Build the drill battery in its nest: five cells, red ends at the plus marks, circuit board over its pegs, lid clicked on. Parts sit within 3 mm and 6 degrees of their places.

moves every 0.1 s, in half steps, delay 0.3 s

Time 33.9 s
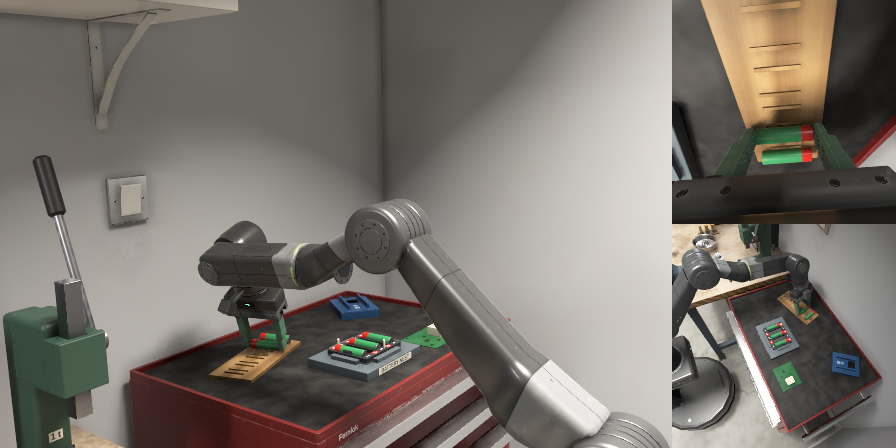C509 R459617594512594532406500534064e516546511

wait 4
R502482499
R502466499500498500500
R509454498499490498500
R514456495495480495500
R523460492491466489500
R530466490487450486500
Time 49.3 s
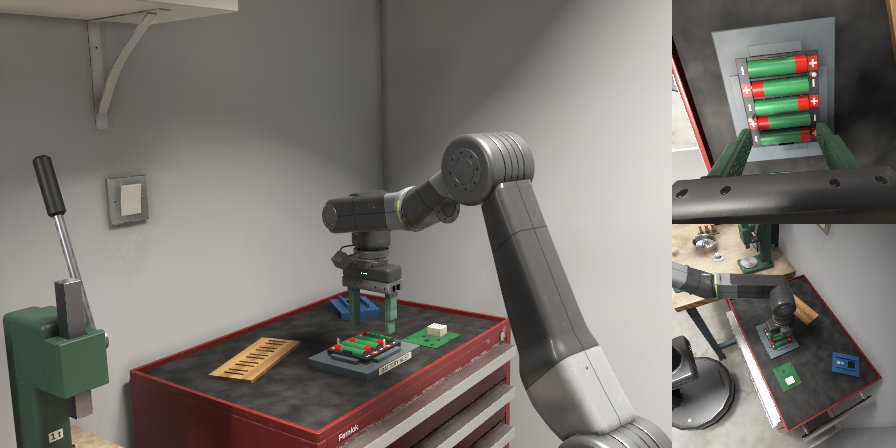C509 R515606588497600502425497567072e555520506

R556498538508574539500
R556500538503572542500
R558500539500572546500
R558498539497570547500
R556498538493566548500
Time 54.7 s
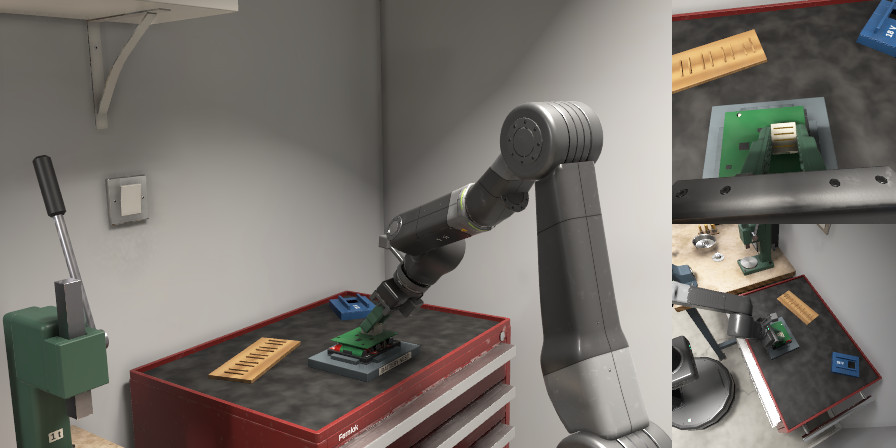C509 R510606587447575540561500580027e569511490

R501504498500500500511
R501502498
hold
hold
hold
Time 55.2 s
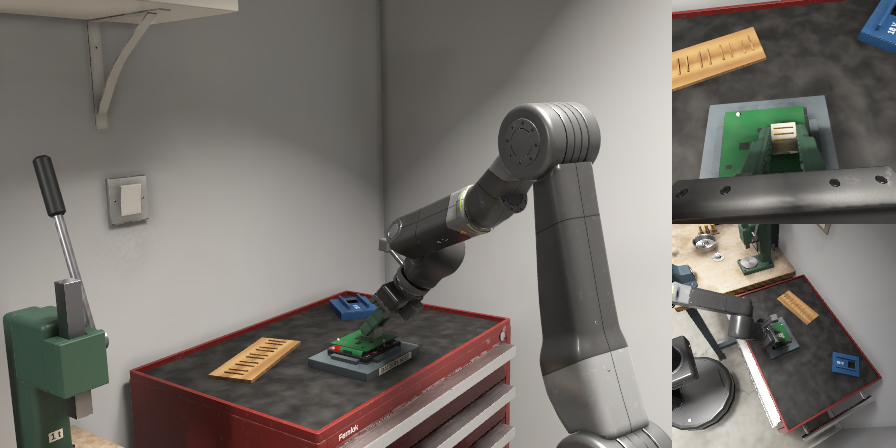C509 R510608587447575540561500579027e568512490

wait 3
R501486498
R501472498
R501466498
R499468502502498499500
R500474508505494495500
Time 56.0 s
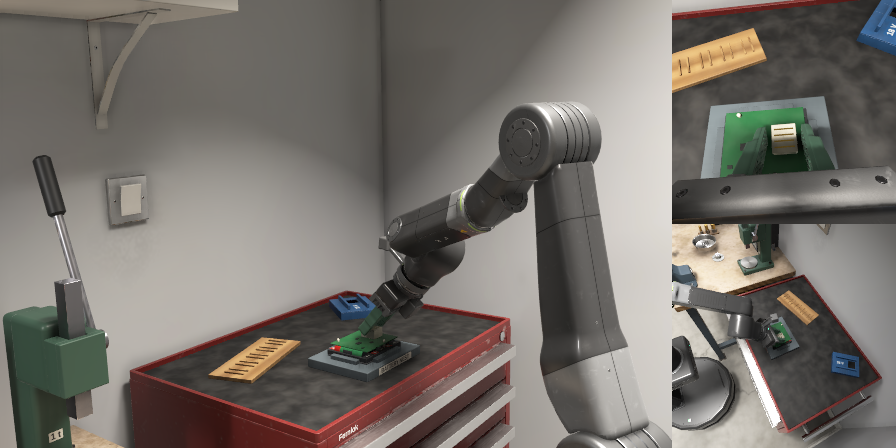C509 R510605587447575540561500580038e569511489

R499478518508490492530
R497484524513484489500
R496488528519476484500
R498492529524468480500
R498494529530462475500
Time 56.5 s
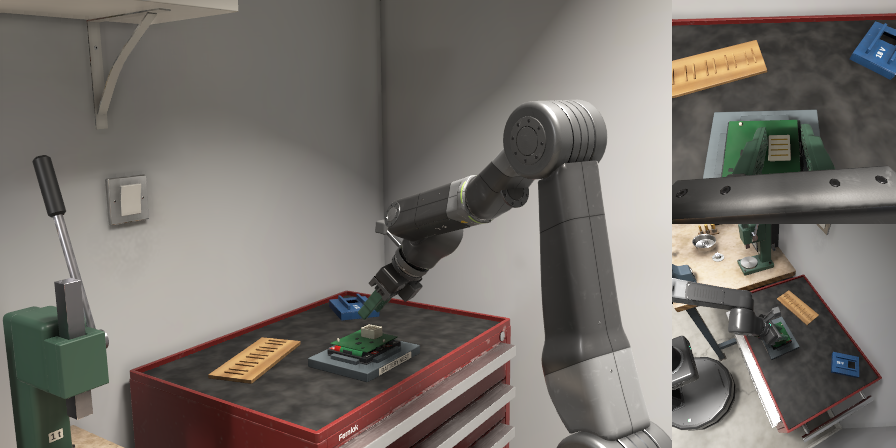C509 R510598591448575541554492584038e569511489

R498496529536456468500
R498496531541450466500
R498498531542444462500
R498498531543440458500
R498500529546438455500
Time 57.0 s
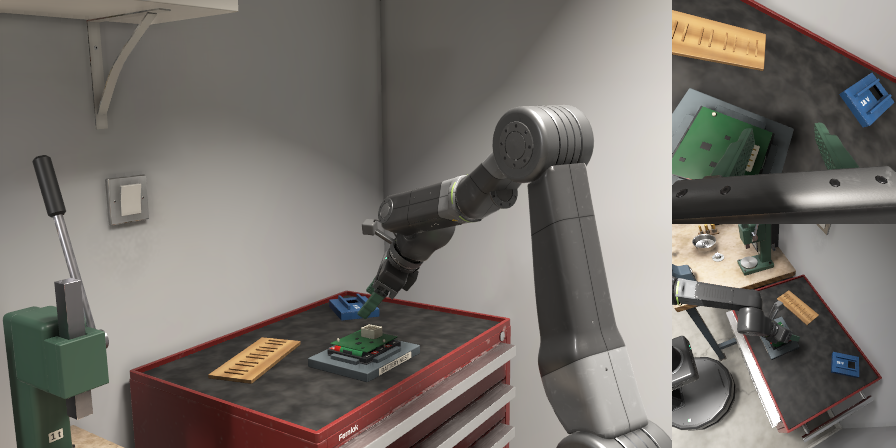C509 R509597599451575544514457589068e566513494

R498500529546438455500
R498500529544438454500
R498498531542438453500
R498498531540440453500
R500500531540440453500
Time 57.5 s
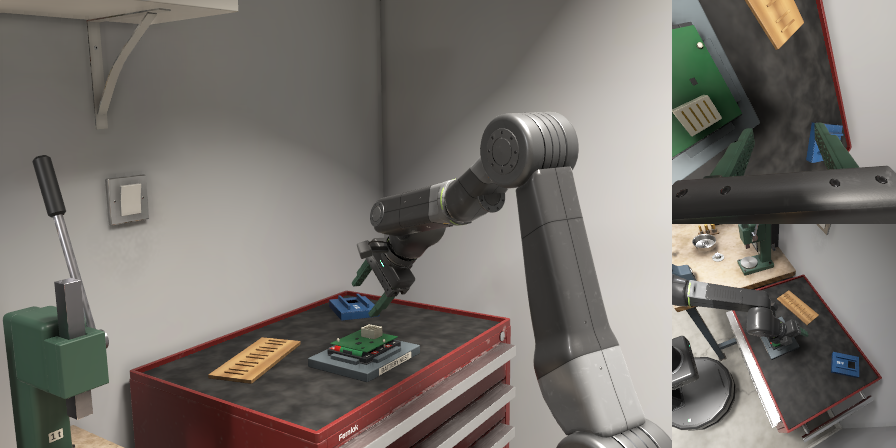C509 R508598608455575548447434553068e563515499

R500500529541438451500
R500500529539438450500
R498498529539438450500
R498498529539438450500
R498498529537440448500
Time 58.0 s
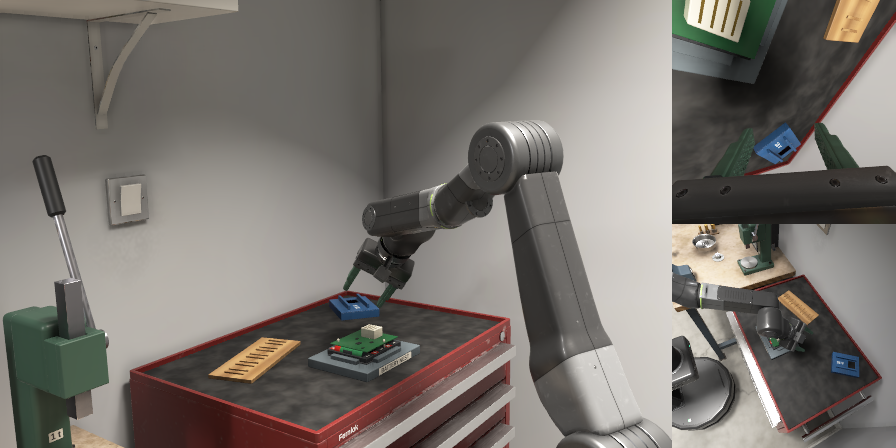C509 R508598617460576552409460488068e560518505

R498498529535440447500
R498500529535440447500
R500500529533440447500
R498500529534440445500
R498498531534438445500
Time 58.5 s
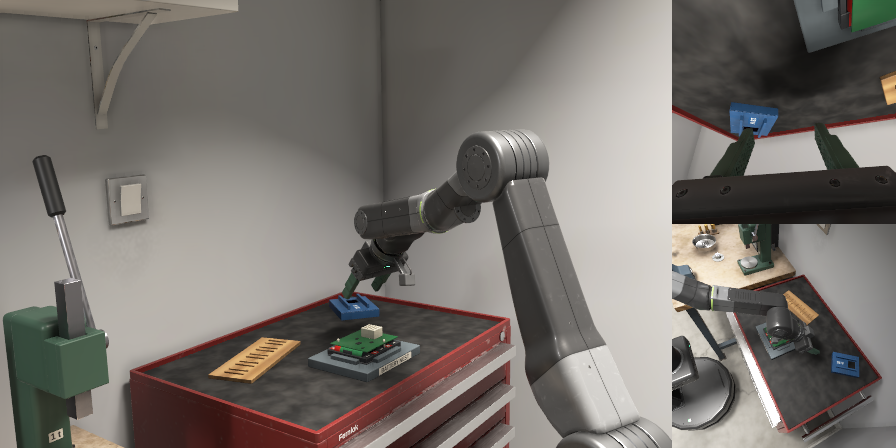C509 R507598625465575556427516434068e557522510

R498498531532438445500
R500498529530440444500
R500498529530442444500
R498498529531442442500
R498500529529440442500
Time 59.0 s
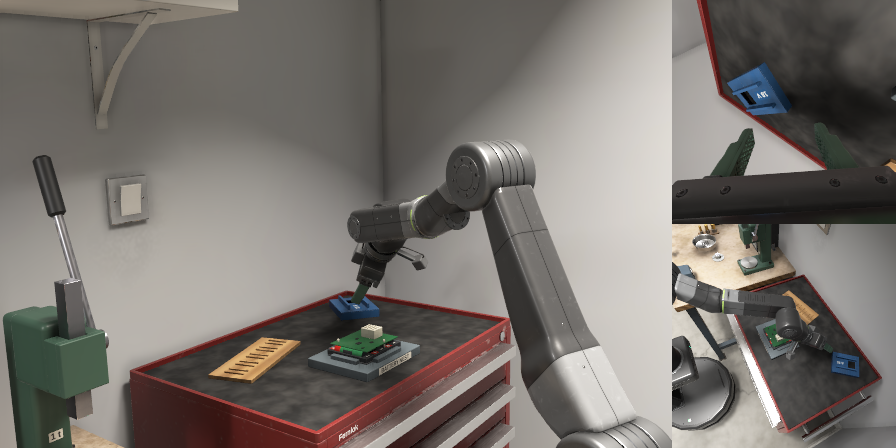C509 R506598634470574560492561421068e554526516

R498498529527440441500
R500498529527442441500
R498500529527442441500
R498500531525442440500
R498500529522446442500
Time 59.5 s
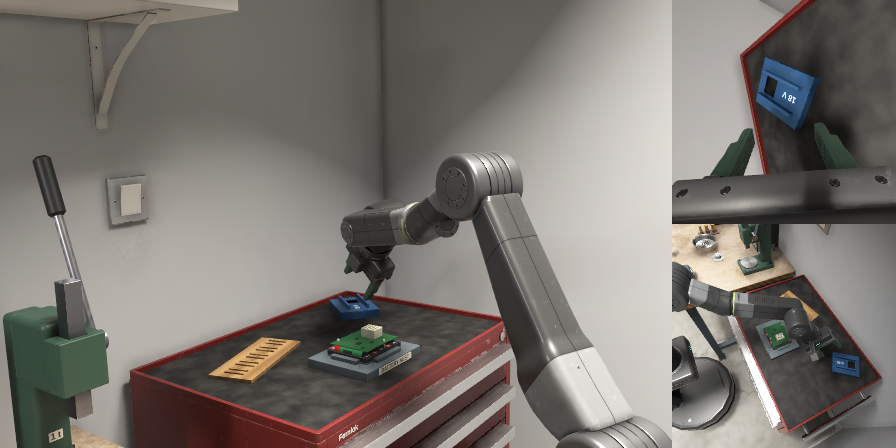C509 R506599643475573564564562455068e551530521

R498500529521452448500
R498502529517456453500
R498504529515464461500
R499504527513470466500
R497506526509476474500
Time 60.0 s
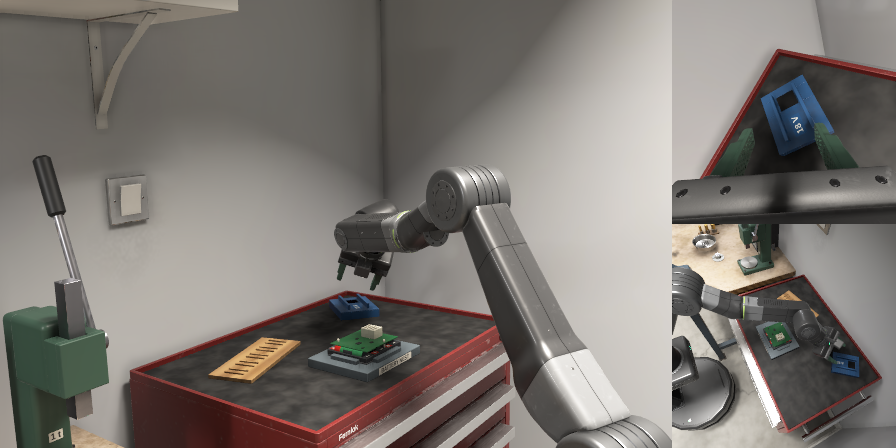C509 R505600651480571568597523505068e547536527

R497512524505484481500
R499516518503490488500
R499518510
R499510504502498499500
hold
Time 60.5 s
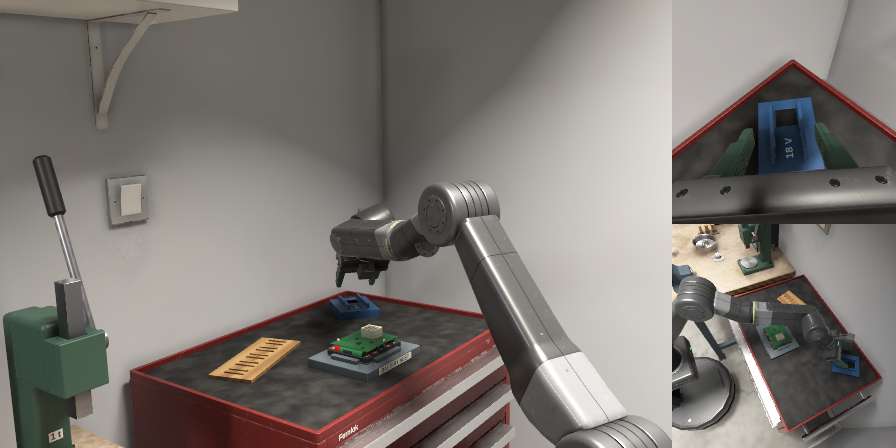C509 R504603659482570569597500525068e545543533

hold
hold
hold
R499514512
R496532524
R496540522
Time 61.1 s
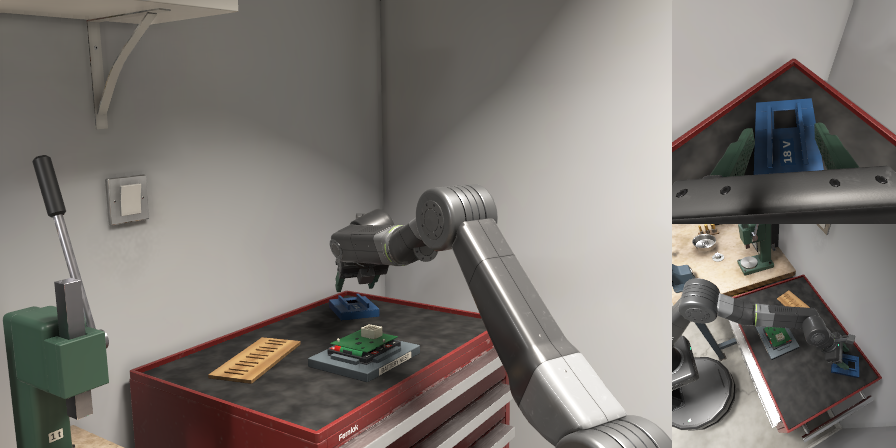C509 R504605660482570569597499526068e545543534

R497530512
R499520504
R500512500
R501504498
hold
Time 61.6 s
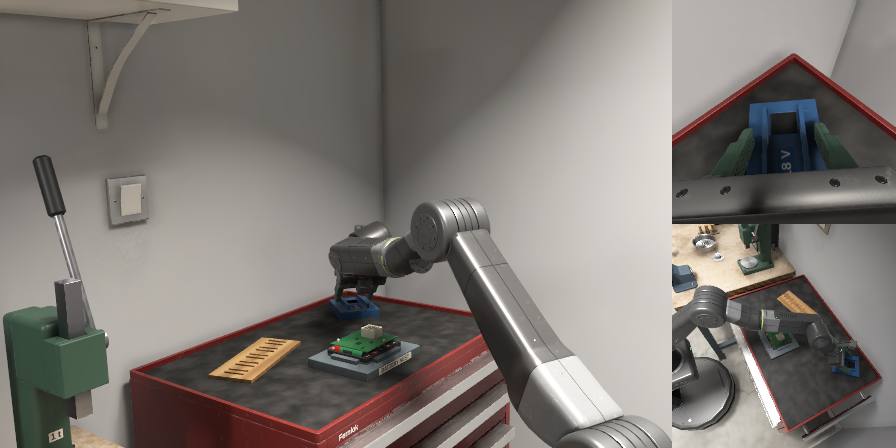C509 R503613664482570569597499526068e543550539

hold
R499498498500500500460
R499498498500500500460
R501496496500500500460
R501496496
R501496498502500501460
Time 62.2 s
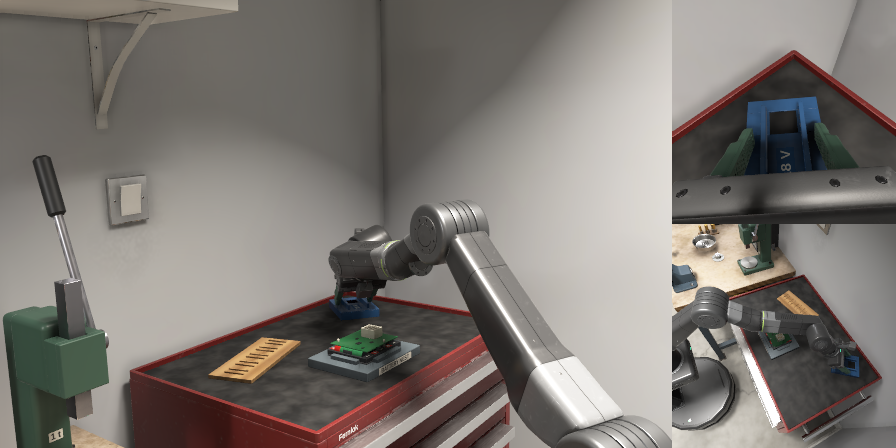C509 R503614665482570569597499526068e543551539

R499498498502500501490
R501498496500500500490
R501498496500500500490
hold
hold
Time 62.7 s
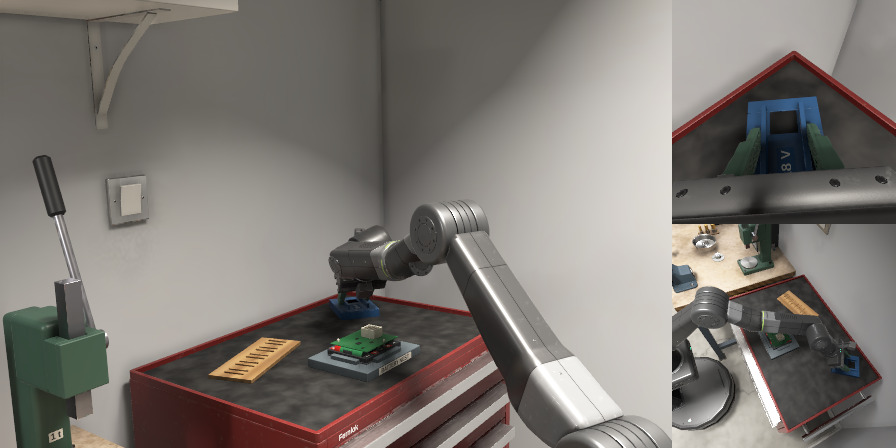C509 R503614665482569570597499526051e543550539

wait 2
R501476498
R502452494500502500500
R502426478500508500500
R501418459500514500500
R504432433500522500500
R507454413500530500500
R505474398500534500500
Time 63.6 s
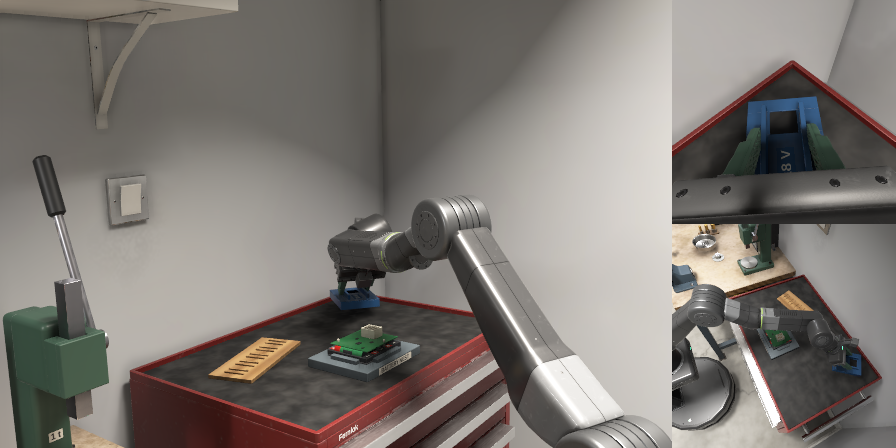C509 R503603662484569570598499522051e543544534

R507488394500534500500
R507496392500536500500
R509496393500536500500
R507496392500536500500
R508496390498536499500
